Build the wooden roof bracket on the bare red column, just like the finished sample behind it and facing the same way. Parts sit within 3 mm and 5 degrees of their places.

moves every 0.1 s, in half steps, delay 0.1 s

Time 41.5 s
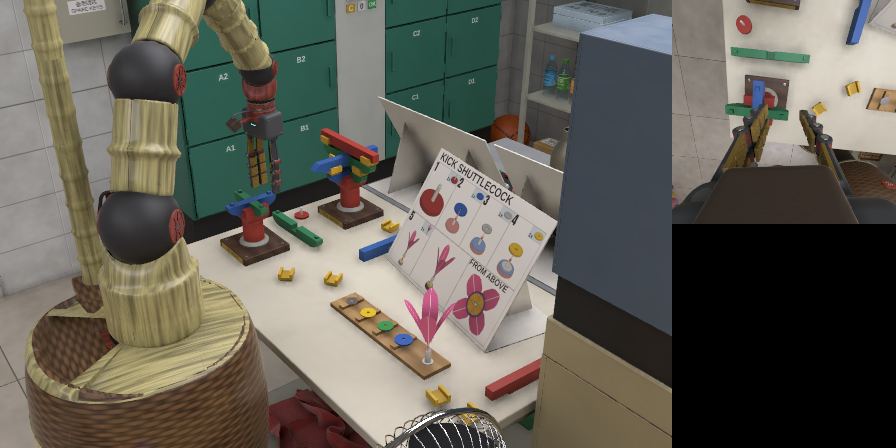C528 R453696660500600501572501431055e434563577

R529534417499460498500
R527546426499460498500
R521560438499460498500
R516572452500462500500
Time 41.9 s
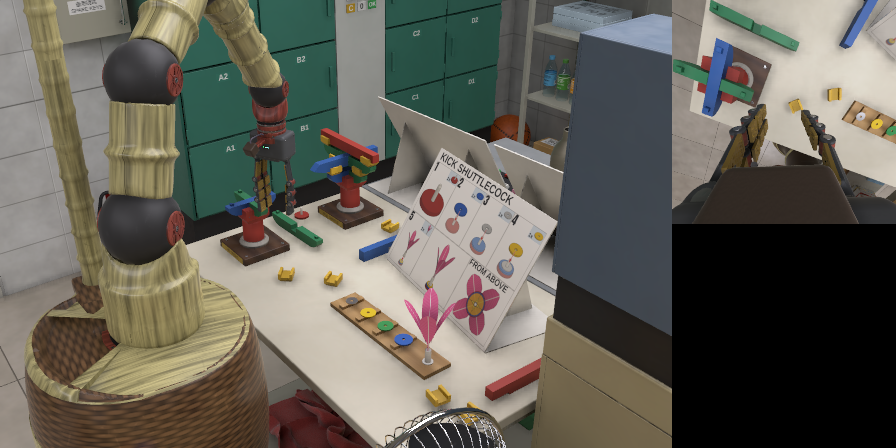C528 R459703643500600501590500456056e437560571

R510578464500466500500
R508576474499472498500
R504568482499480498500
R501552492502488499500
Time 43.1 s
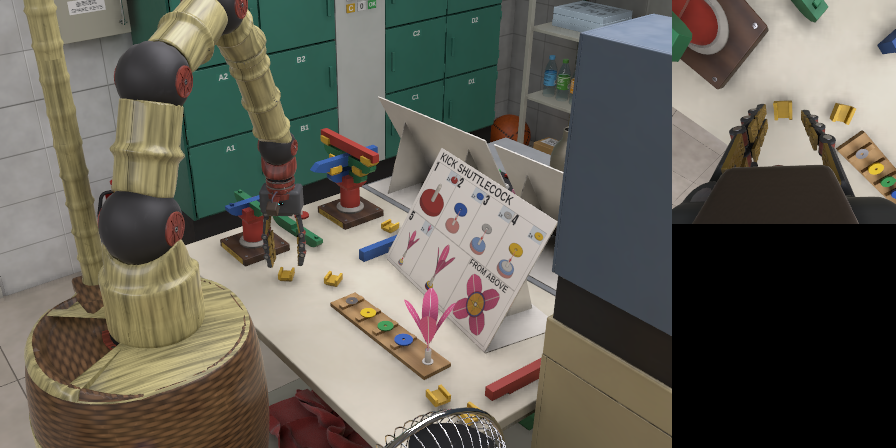C528 R463731634500600500599500487056e443573580

R498516497
R495536496500500500486
R498542497
R499530498
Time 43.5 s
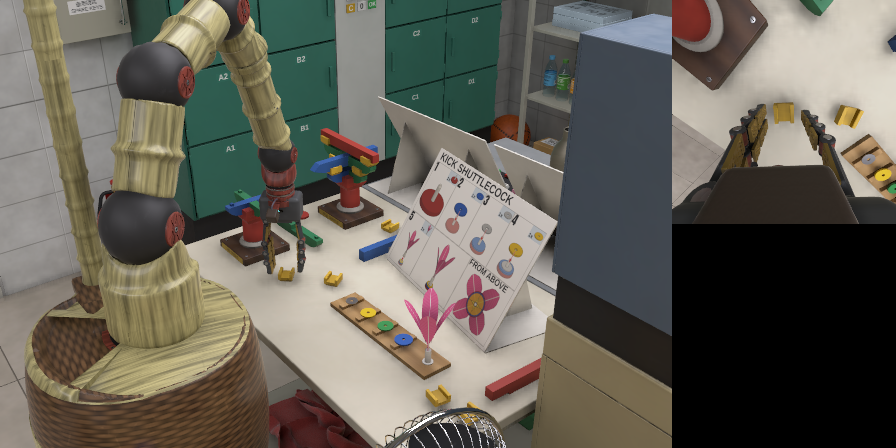C528 R462737634500600500599500487056e444577582

R499514496
hold
hold
R499496498501500502481
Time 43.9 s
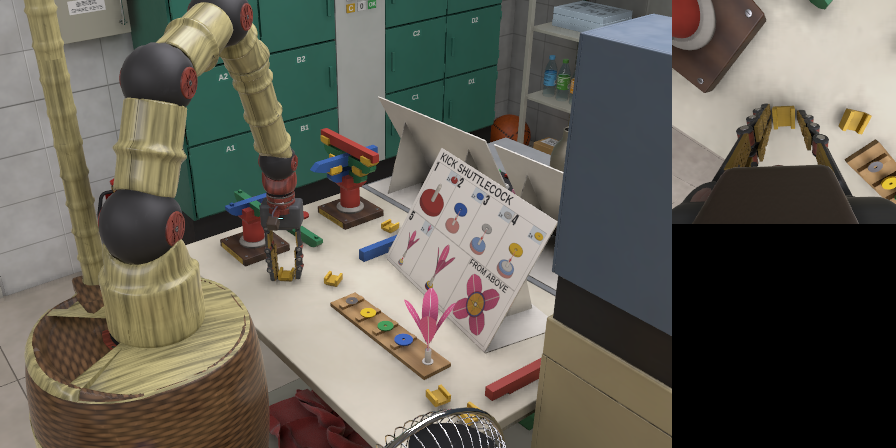C528 R462740634500600500599500487042e444580584

hold
R500498500500500500500
hold
hold
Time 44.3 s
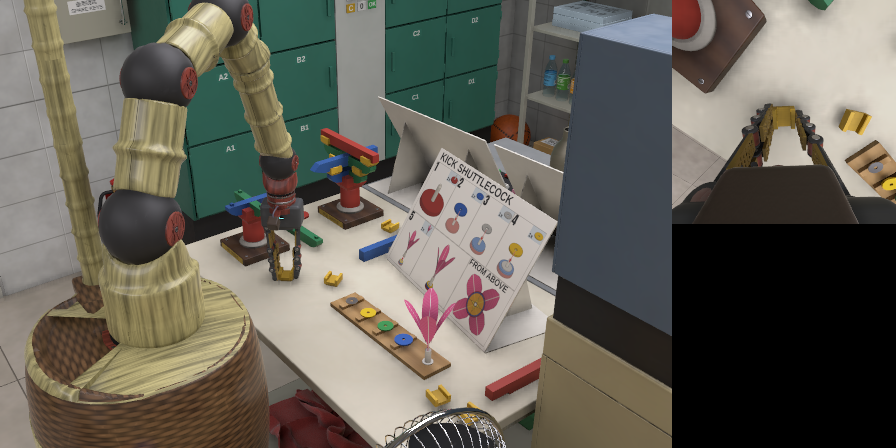C528 R462740634500600500599500487033e445580584

hold
hold
hold
R499484496
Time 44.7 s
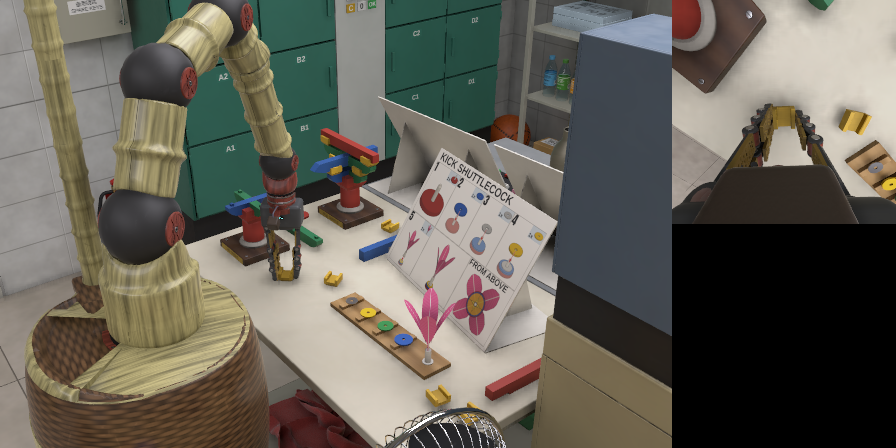C528 R462740634500600500599500487033e445580584

R500470497500498500500
R498450501500492500500
R496436501500484500500
R494418505500476500500
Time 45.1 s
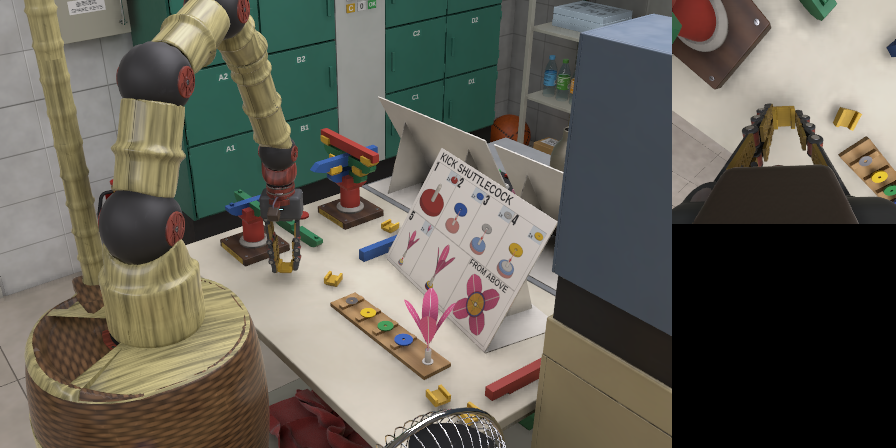C528 R462733635500600500600500491033e444576582

R491406512500470500500
R487404523498464501500
R482410532498460501500
R474418545500456500500
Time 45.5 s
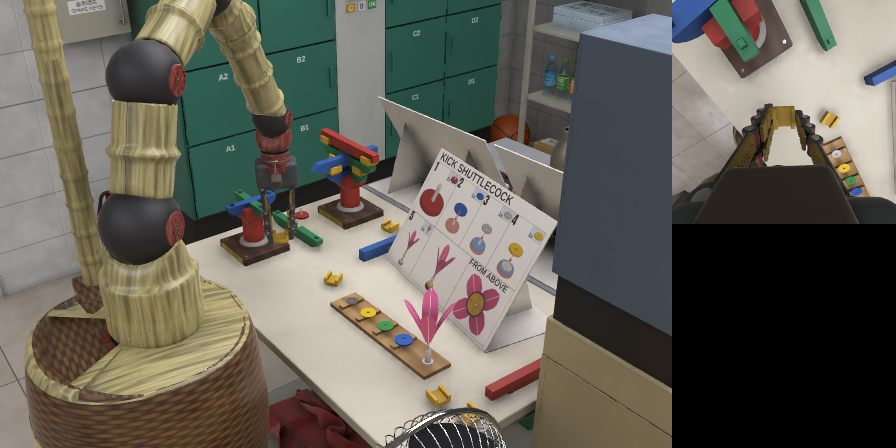C528 R460713638500600500599500516033e440565574

R468428553500456500500
R465442560500460500500
R464458561500466500500
R468478553500474500500
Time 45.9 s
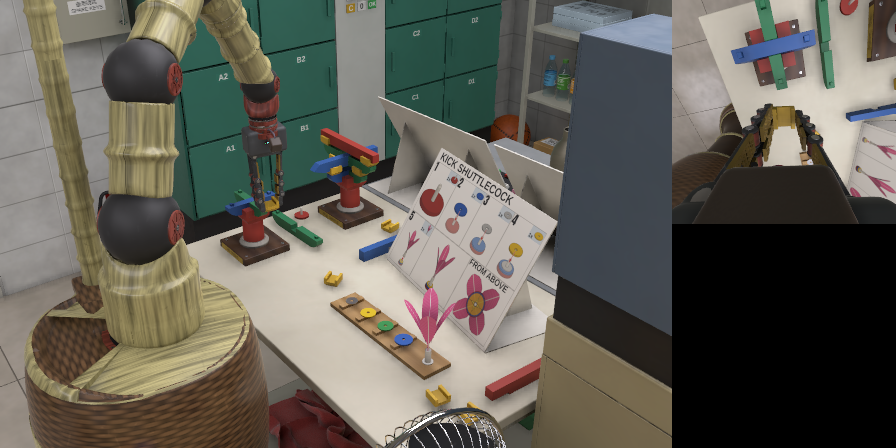C528 R453700650500600500589500545033e434560573

R473492544501480502500
R481502527501486502500
R488506517
R493508508
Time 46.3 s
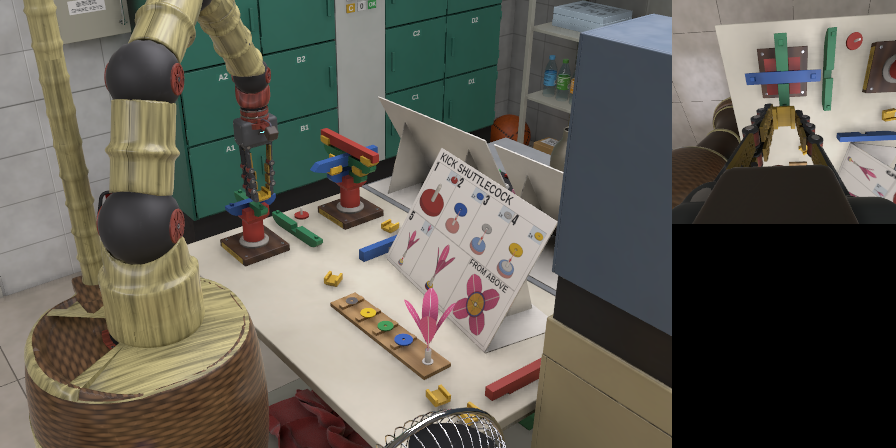C528 R448699659500600499582500557033e432563578

R498508501
R499504498
R500500497
R499498496500498500500
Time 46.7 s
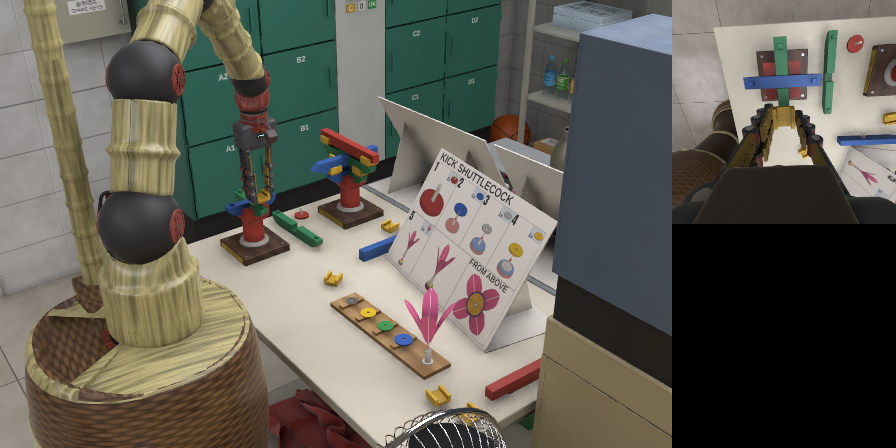C528 R447701660500600500582500557033e432565580

R499498496
hold
hold
R499498498
R499502498
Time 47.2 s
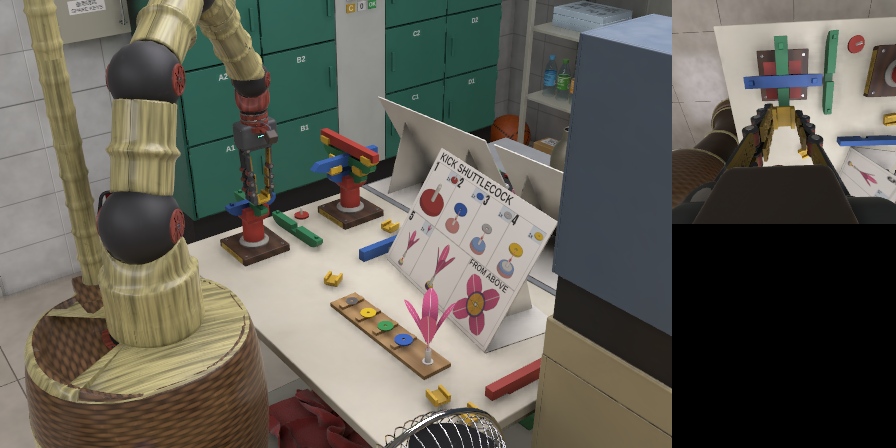C528 R447701660500600500582500557033e432565580

R497504500
R499506498
R499504498
R499504496
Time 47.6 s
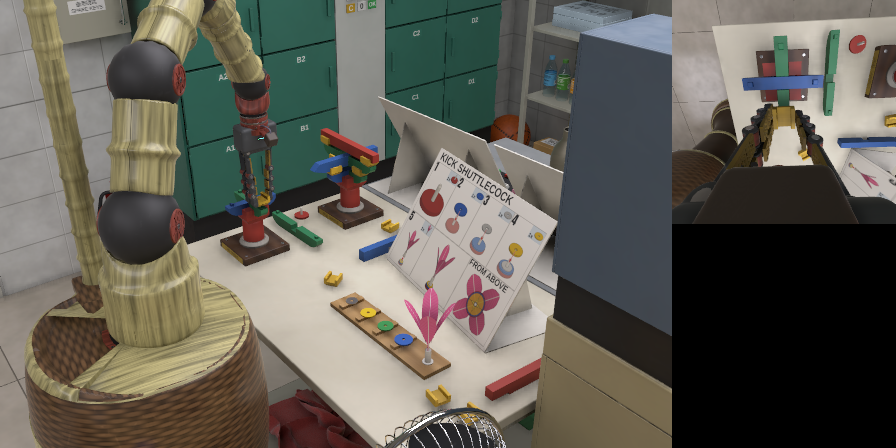C528 R447703661500600499582500557033e432566581

R499504496
R499506496
R499506498
hold
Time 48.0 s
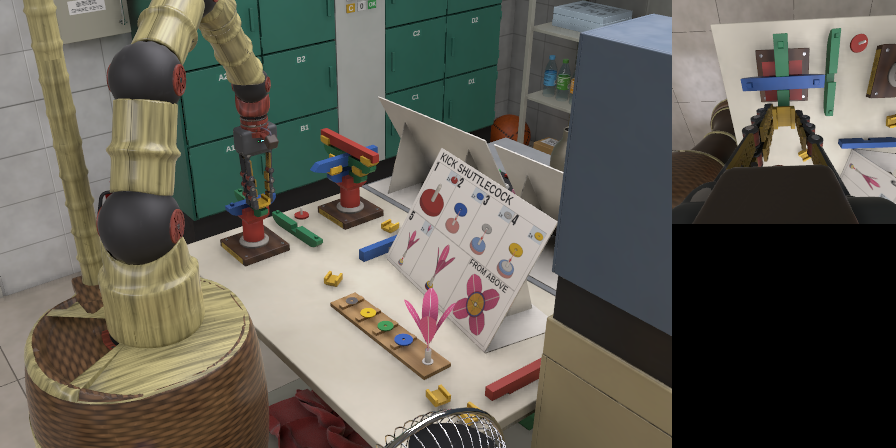C528 R447705660500600500582500557033e432567582

R497504500
hold
hold
hold
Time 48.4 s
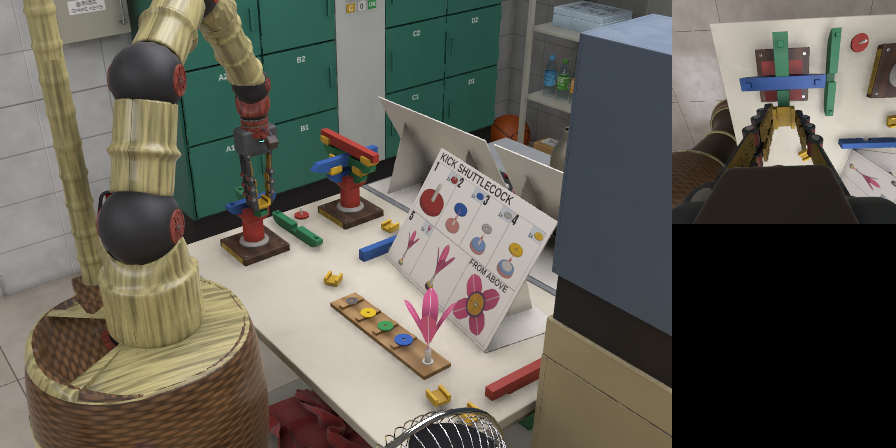C528 R447705660500600499582500557033e432567582

R499496496500500500500
R501492494
hold
hold
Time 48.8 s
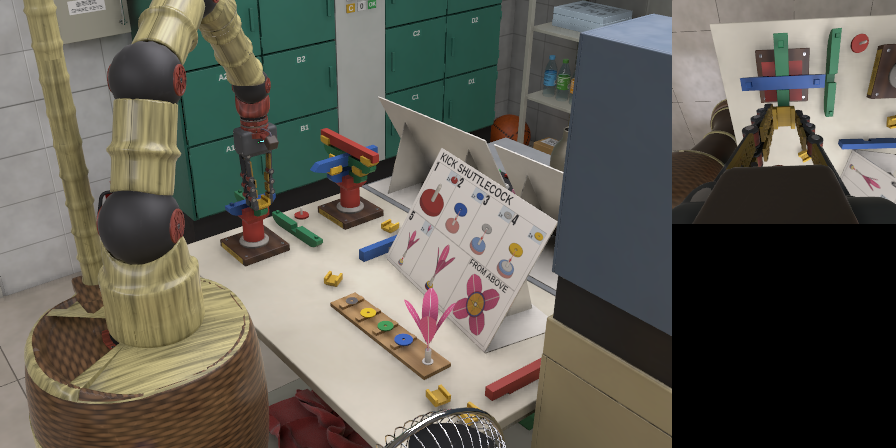C528 R447705661500600499582500558033e432567582

hold
R500496497500500500513
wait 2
R498496497
hold
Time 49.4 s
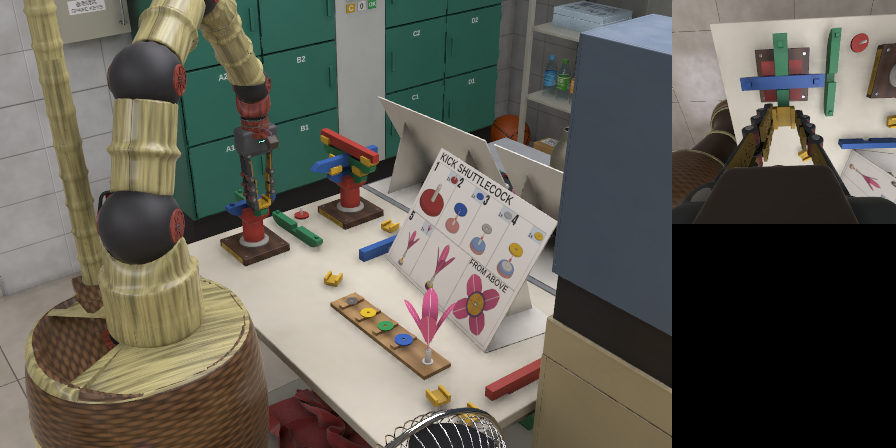C528 R448705661500600499582501557035e432567582

hold
R500494497
R499488498
R499478498503500500500
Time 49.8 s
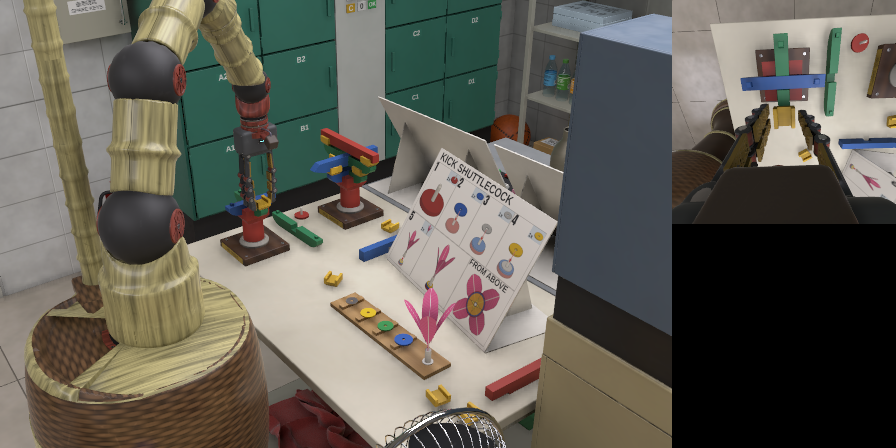C528 R447705660500600499582501558046e432567582

R499466496
R504458492500502500510
R513454487500506500500
R523458480500510500500
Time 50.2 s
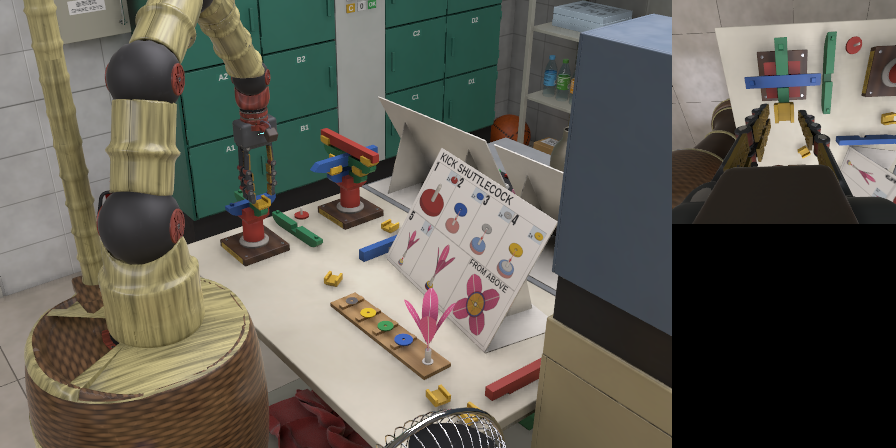C528 R448699660500600500582500557046e432564579

R537472469500518500500
R548492461500524500500
R559508452500534500500
R567522446499540498500
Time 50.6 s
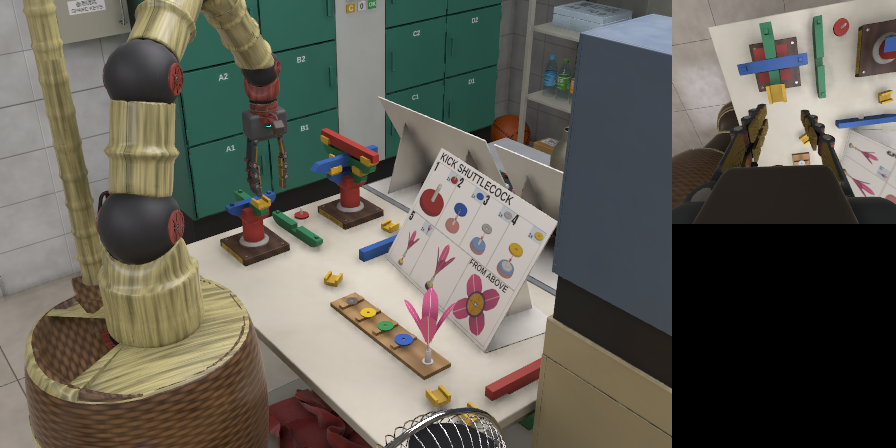C528 R455694654500600501589500546056e435560573

R569534442499546498500
R567546443499550498500
R567554446500550500500
R562560447500550500500
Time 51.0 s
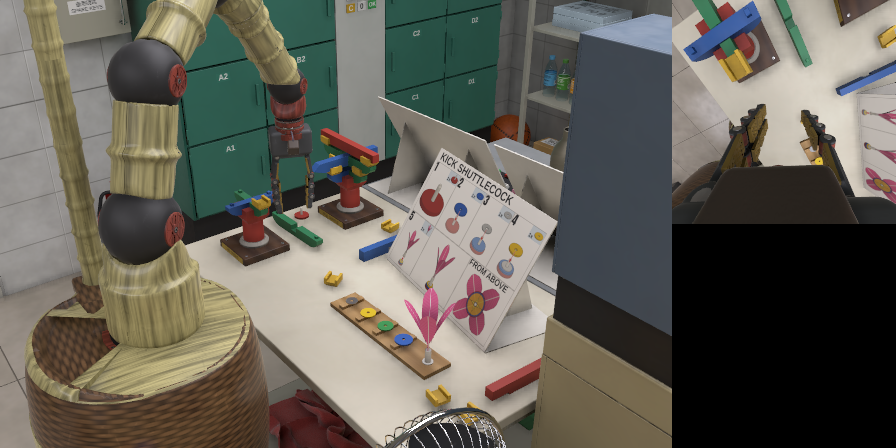C528 R470701643500600500599500513056e442561570

R558564450499548498500
R551564455499542498500
R543566461500536497500
R535560470500528497500
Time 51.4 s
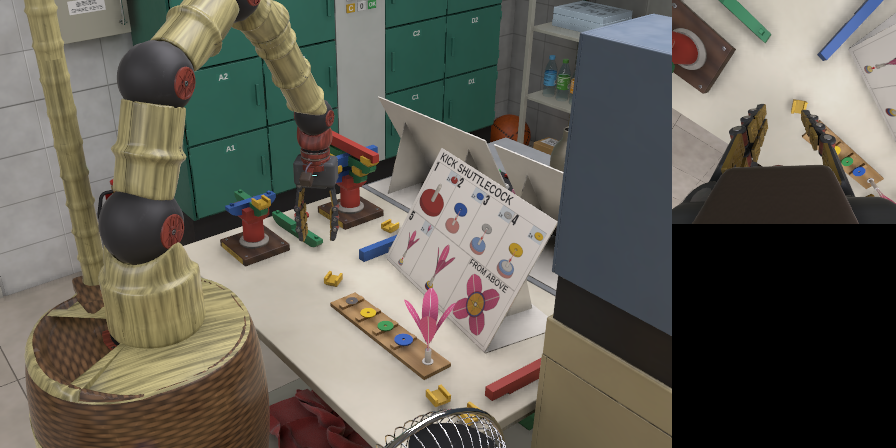C528 R483716632499600500598501478056e452567572

R524550479500518497500
R516538485502512499500
R507526489
R502514493
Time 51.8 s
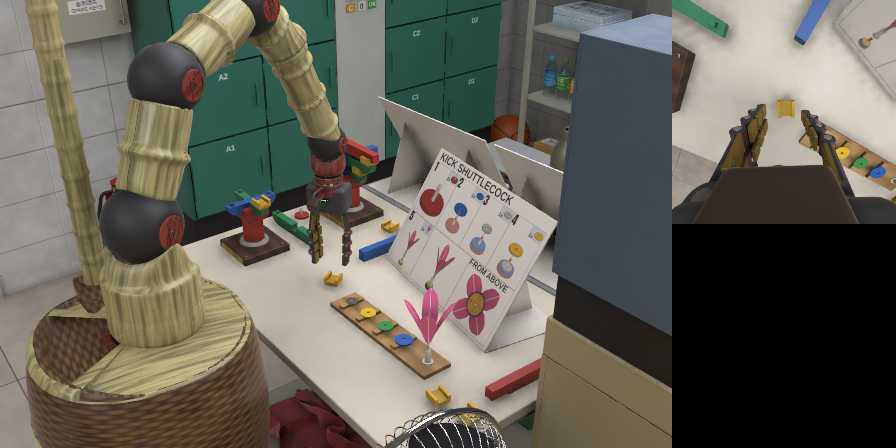C528 R490728628500600500593500462056e458574575

R500506497
hold
hold
hold
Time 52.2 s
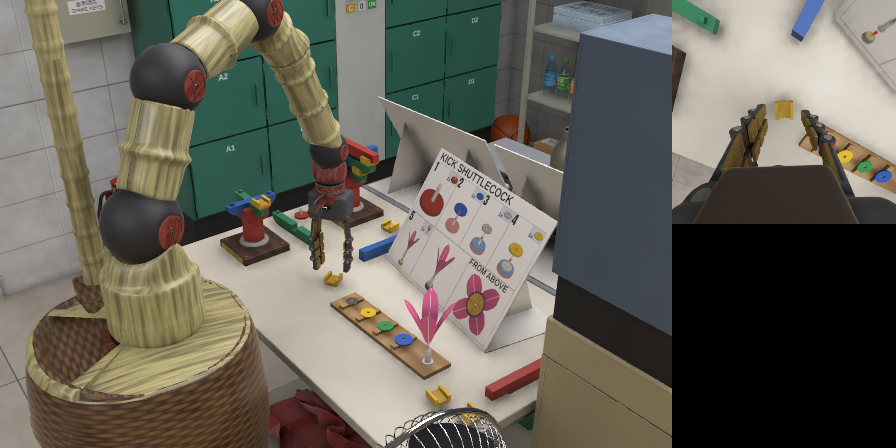C528 R490731627500600500592500462056e459575575

hold
R499518496
R499536496500502500486
R500540497
R500528500
